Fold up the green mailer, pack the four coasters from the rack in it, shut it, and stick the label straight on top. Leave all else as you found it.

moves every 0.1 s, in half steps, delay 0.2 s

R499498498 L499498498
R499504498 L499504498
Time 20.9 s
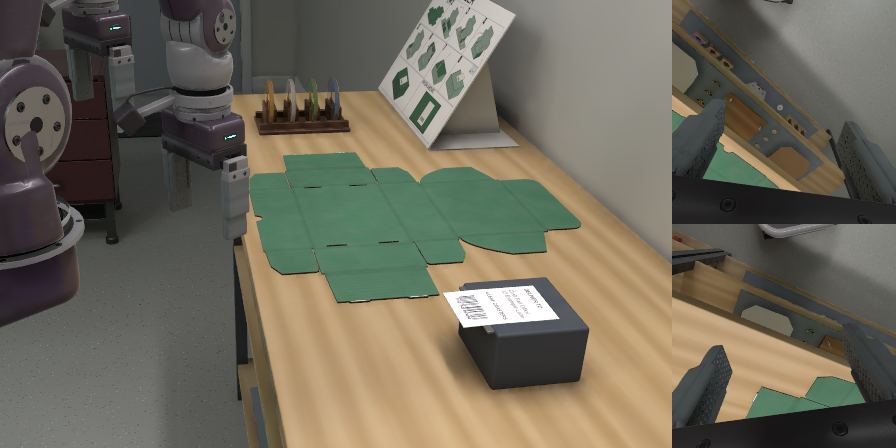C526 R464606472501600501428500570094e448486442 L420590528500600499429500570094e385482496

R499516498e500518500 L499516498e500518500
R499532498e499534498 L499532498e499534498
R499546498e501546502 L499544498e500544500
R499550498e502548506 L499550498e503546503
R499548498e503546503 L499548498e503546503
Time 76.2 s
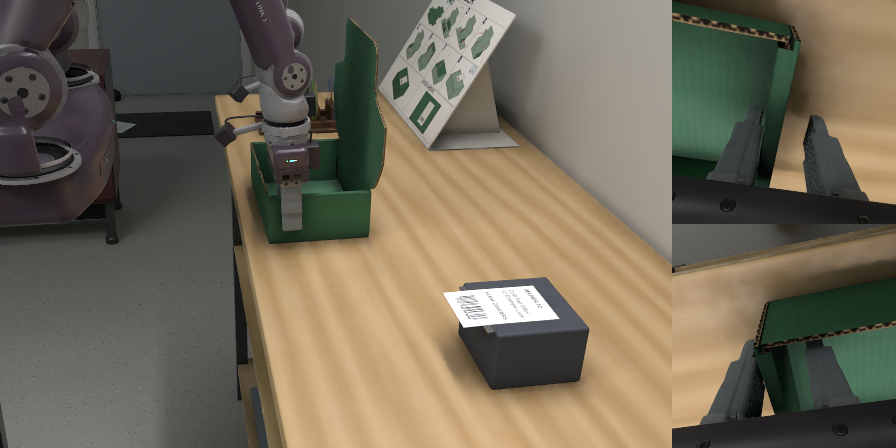C526 R486633532505600501480500598036e452514516 L482632591505600501480500598036e443515588

R499450498e497456497 L499450498e494456500
R499458498e502462499 L499456498e499460498
R499464498e503466500 L497462500e503464500
R497462500e503464500 L497464500e503464500
R497460500e501462502 L499460498e500462500
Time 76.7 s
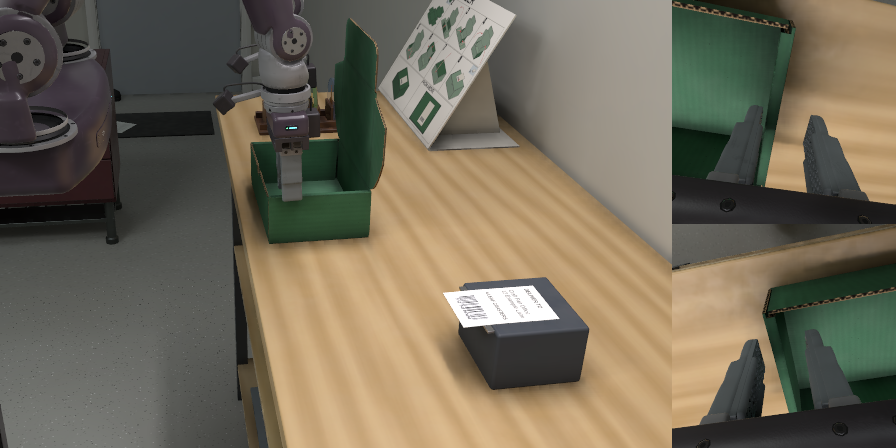C526 R486621532505600501480500598036e451503516 L482620591505600501480500598036e443503588

R497462500e503464500 L499462498e502464499
R497462500e503464500 L497462500e503464500
R499460498e502462499 L497460500e501462502
R500460500e503464500 L497460500e501462502
R497462500e503464500 L499460498e503462500
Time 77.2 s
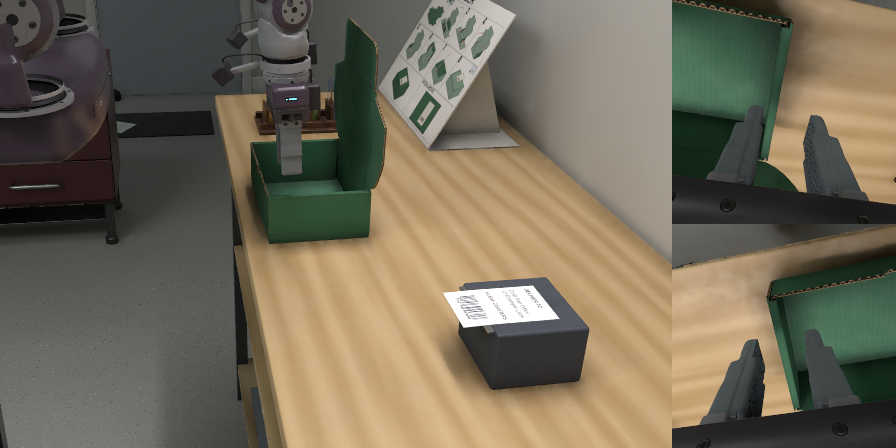C526 R486609532505600501480500598036e451492516 L482608591505600501480500598036e443492588

R497460500e503462500 L500460500e503462500
R499464498e504464502 L497464500e504466502
R499474498e507474502 L497474500e506474500
Le506488500
hold
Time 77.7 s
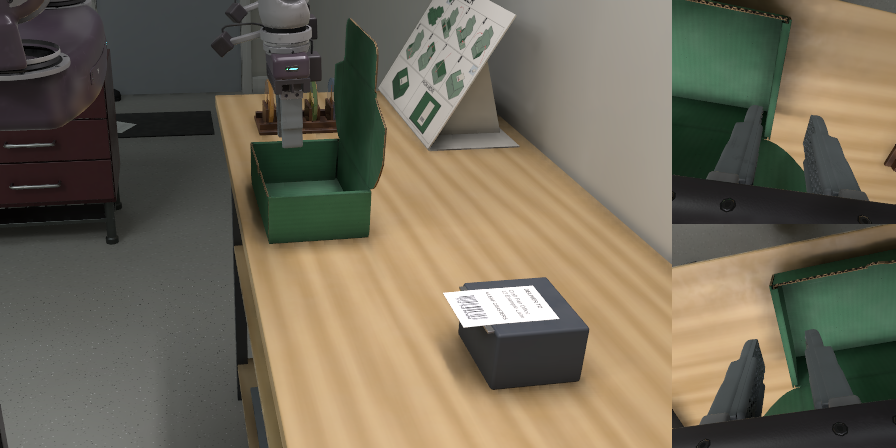C526 R486601532505600501480500598036e452482516 L482600591505600501480500598036e443483588

hold
hold
hold
R511510491504476499513 L486502539488498492540
R526524481509450495500 L476506579476498484540
R527530479511462498522 L471506601476496476540
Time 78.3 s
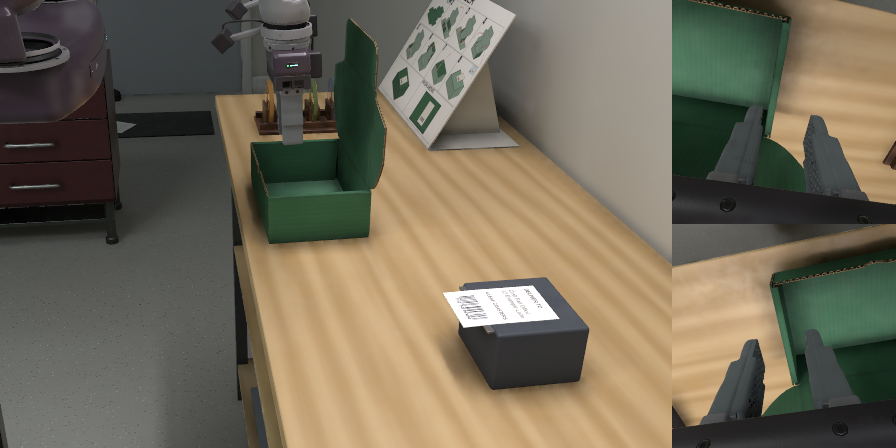C526 R487602531505600503473499596036e453483515 L481601594507600497480504598036e443482592

R521530482513498510500 L467508602488496468527
R514530483514526517500 L460510603499496462500
R505522485513546518500 L454510603506494455500
R499514490510558521500 L451510606512492450500
R496510495507566523500 L448510614517490446500
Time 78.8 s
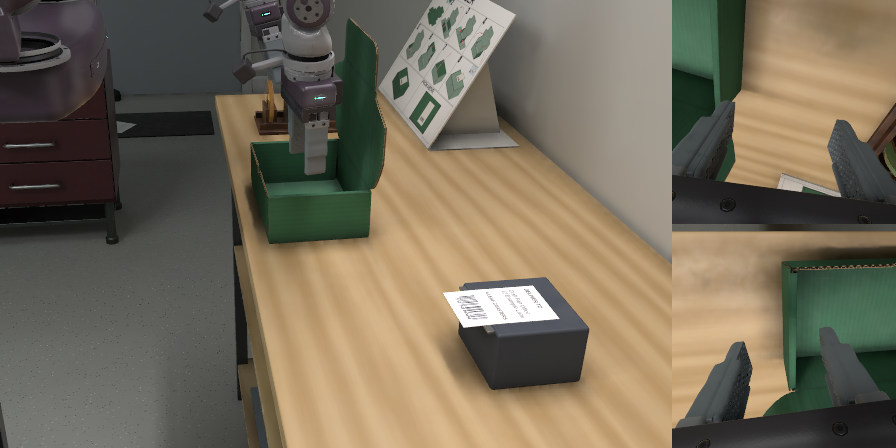C526 R493610527498599513472487595058e462491509 L473604619534593487480521596094e424488612

R496510498507570523500e513512494 L448512621518490447500e419570541
R497510500507570523500 L461516626514492461500
R496510501505570524500 L478526625509494477500
R497508500505570524500 L505556601
R494508500507570523500 L526582567
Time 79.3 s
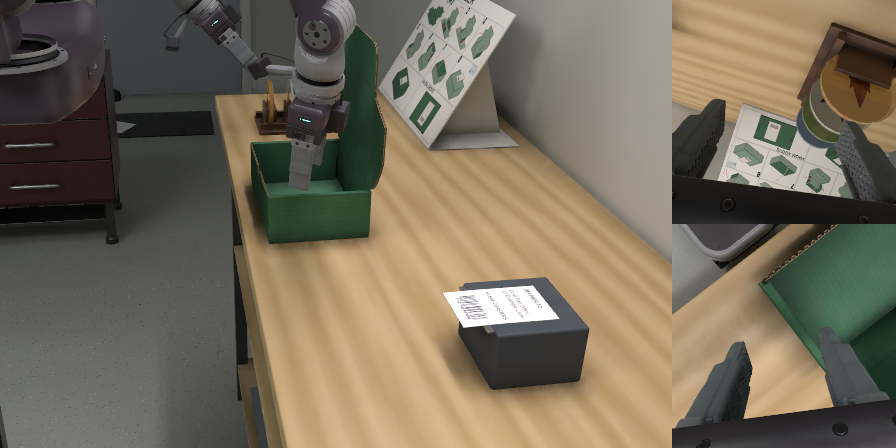C526 R491613526489596525537481591058e467496504 L462608651570571500481518596094e405507626

R496508498507570523500 L523560530
R496508498507568523500 L507520505
R496506495507570523500 L500498497
R496506495507568523500
R497504497505542515500 L500498497
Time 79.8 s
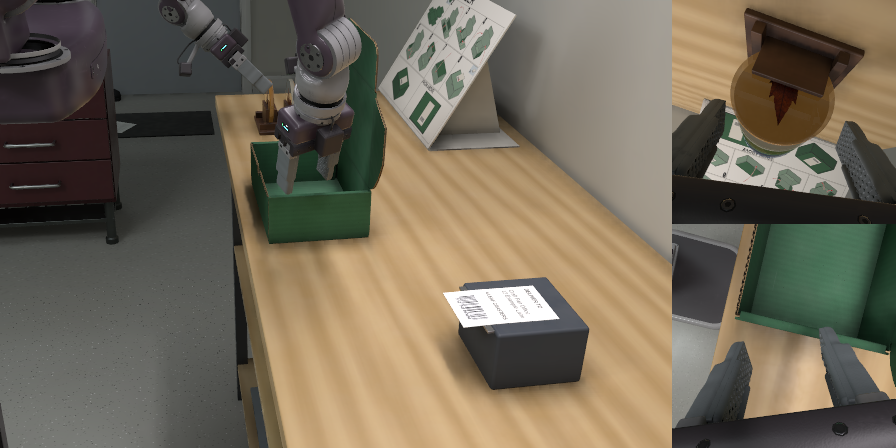C526 R491616526489591539592494539058e470499499 L465621664572570502480518596094e408520633

R500502500501514504500
hold
hold
hold
hold
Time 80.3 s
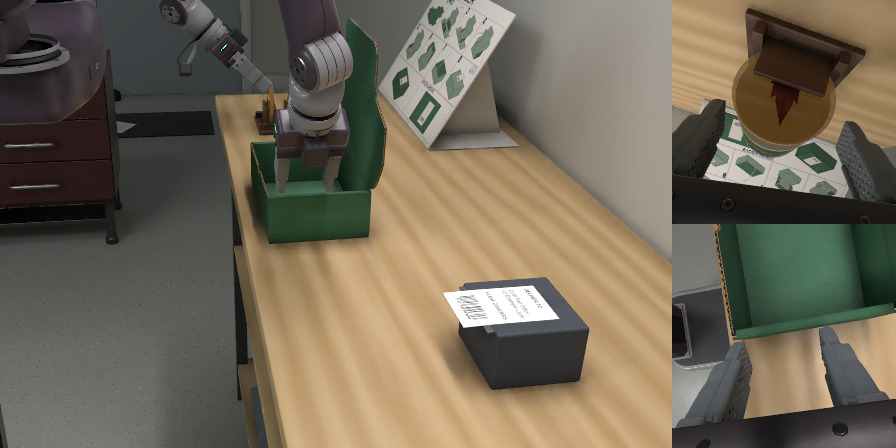C526 R491617526491590543598500520058e470500498 L465621664572570502480518596094e408520633

R497498497
R496498495 L500496497
hold
hold
R501516510 L499520493
R500532521 L498540489
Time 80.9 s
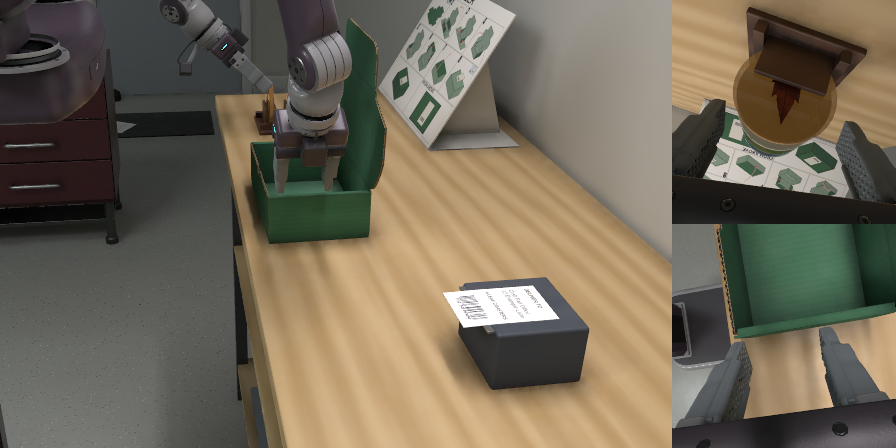C526 R490617526491590543598500521058e470500498 L466621664572570502480518596094e409520633

R499534517 L499542490
R498524507 L499530493502500499500
R498512501 L499516493
R497502497 L499506496500500500460e505506506
R497502497500500500503 L499502498500500500460e505500509
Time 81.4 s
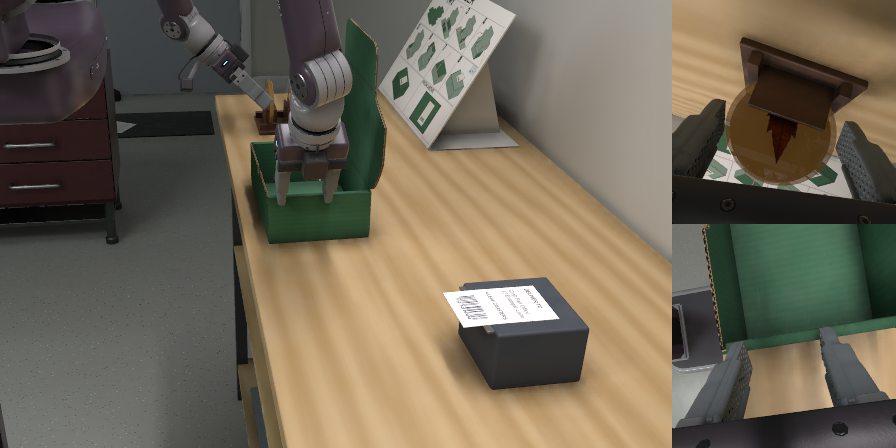C526 R491624529491590543598500521058e472506501 L466630662572569502481517597094e409528634

L499500498500500500460
L499500498500500500490
L499496498500500500490
L499480498500498500490
L499458498
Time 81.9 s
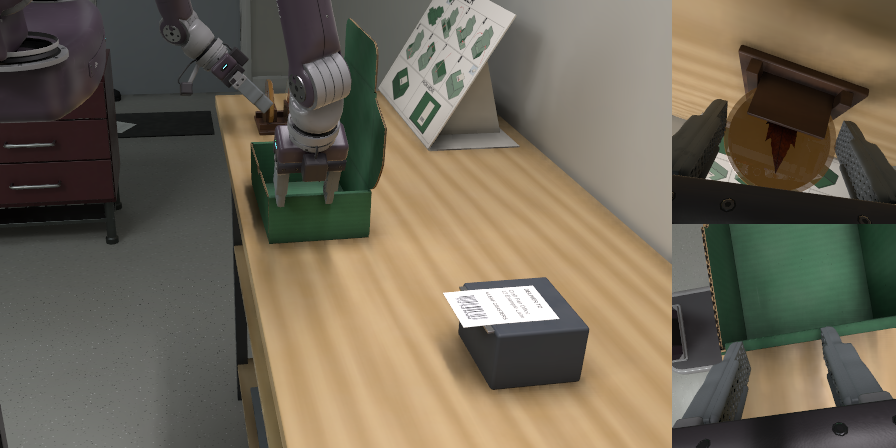C526 R490624529491590543598500521061e473506501 L466630662572569502481518597091e410528635

L500436497
L500424487498500501500
L498428446492496507500
L501444404484488512500
L507464388467476523500
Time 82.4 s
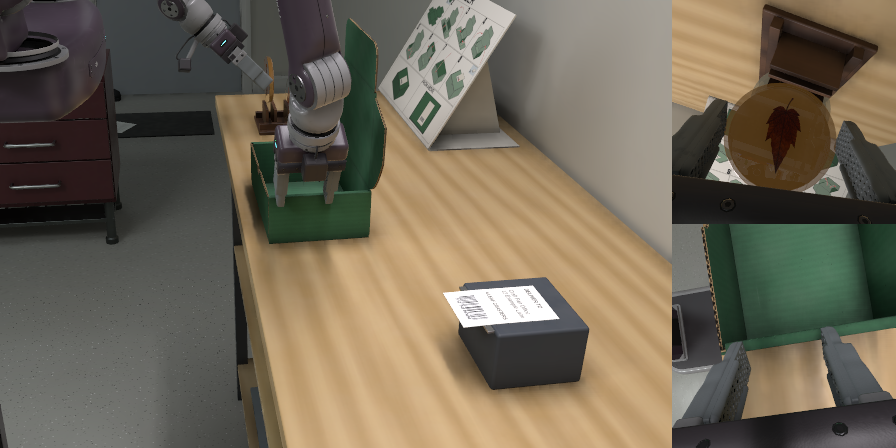C526 R490624529491590543598500521061e473506501 L465613655569572503476520595091e409512628

L514484393452466533500
L517494401448462537500
L517496403446460539500
L516494402447460540500
L514494400447460540500
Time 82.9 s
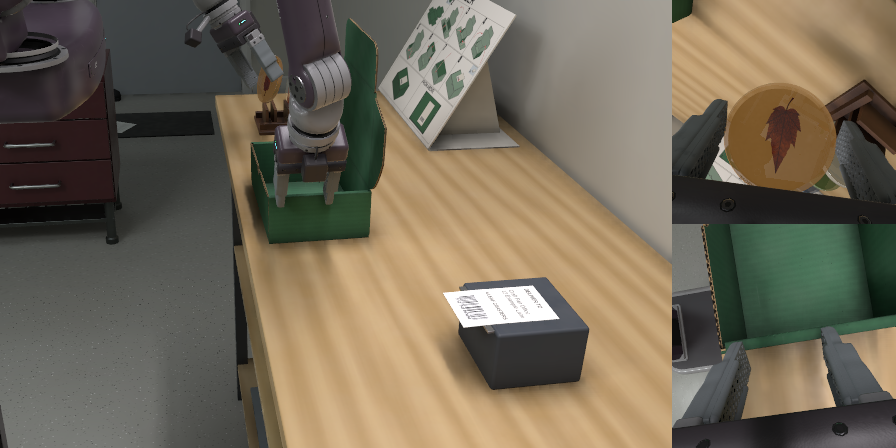C526 R490624529491590543598500521061e473506501 L469610627544589487436541566091e421495618

L518494398446460539500
L522496394446460539500
L531504383448460537500
L539510374452462536500
L547514367455464534500
